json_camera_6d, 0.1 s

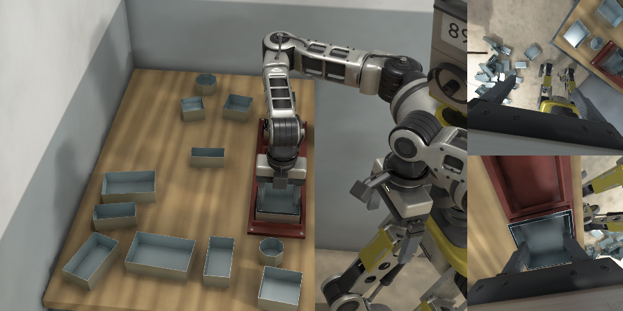R 106 103 1384, -1 74 68, 100 7 -7, 68. L 263 125 990, -1 73 68, -26 -66 71, 110. Base. Camera 1065, 1 -73 -68
{"right": {"position": [0.106, 0.103, 1.384], "rotation": [0.099, -0.672, 0.734, 0.995, 0.072, -0.069], "gripper": 0.068}, "left": {"position": [0.263, 0.125, 0.990], "rotation": [-0.966, 0.171, -0.194, -0.258, -0.657, 0.708], "gripper": 0.110}, "base": [0.000, 0.000, 0.000]}

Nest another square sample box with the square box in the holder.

{"right": {"position": [0.107, 0.104, 1.385], "rotation": [0.099, -0.672, 0.734, 0.995, 0.072, -0.069], "gripper": 0.058}, "left": {"position": [0.263, 0.125, 0.990], "rotation": [-0.966, 0.171, -0.194, -0.258, -0.657, 0.708], "gripper": 0.110}, "base": [0.000, 0.000, 0.000]}
